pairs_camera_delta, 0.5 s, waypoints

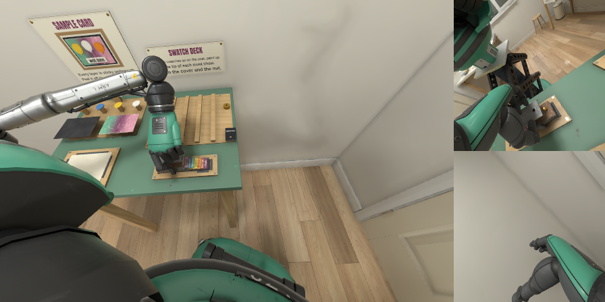R 283 -239 128, -47 -68 55, 86 -49 13, 96, tips 15 -12 123, 21 106 124, 4 106 125, -13 107 122, -28 104 102. L -161 21 465, 3 56 83, -5 -83 56, 19, tips 17 -23 106, 17 -70 107, 6 -44 64, -10 -43 57, -22 -41 52. Base. Head 23 47. Camera 1245, -6 -56 -82

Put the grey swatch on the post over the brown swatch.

R: position x=+0 y=+0 z=+0 index index_x=+0 index_y=+0 index_z=+0 ring ring_x=+0 ring_y=+0 ring_z=+0 | L: position x=-17 y=+8 z=+10 rotation rx=-0.1 ry=-0.7 rz=-1.0 grip=-15 thumb thumb_x=+0 thumb_y=-2 thumb_z=-1 index index_x=+0 index_y=+3 index_z=-2 middle middle_x=+0 middle_y=+0 middle_z=+1 ring ring_x=+0 ring_y=+0 ring_z=+0 little little_x=+0 little_y=+0 little_z=+0 | base forward=+0 left=+0 turn_left=+0.0
